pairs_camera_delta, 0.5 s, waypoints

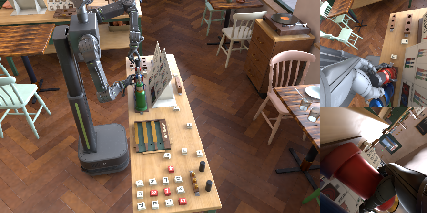R -165 -205 2045, 99 -8 8, -11 -66 74, 80, tips 13 -7 104, 18 86 105, 3 85 105, -11 86 102, -23 82 89. L -171 -337 1927, 41 81 41, 77 -6 -64, 43, tips 14 -12 104, 20 -66 105, 4 -69 105, -9 -36 48, -18 -34 43. Base. Camera 1312, -1 -75 -66

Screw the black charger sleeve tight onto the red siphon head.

R: position x=-22 y=+2 z=-2 grip=+1 thumb thumb_x=+0 thumb_y=-1 thumb_z=+0 index index_x=+0 index_y=+1 index_z=+0 middle middle_x=+0 middle_y=+2 middle_z=+0 ring ring_x=+0 ring_y=+1 ring_z=+0 little little_x=+0 little_y=+4 little_z=-3 | L: position x=+0 y=-19 z=-17 rotation rx=+0.0 ry=+0.1 rz=+0.0 grip=+3 thumb thumb_x=-1 thumb_y=+2 thumb_z=+0 index index_x=+0 index_y=-2 index_z=+0 middle middle_x=+1 middle_y=+1 middle_z=+0 ring ring_x=+0 ring_y=+1 ring_z=+7 little little_x=+1 little_y=+1 little_z=+6 | base forward=+0 left=+0 turn_left=+0.0
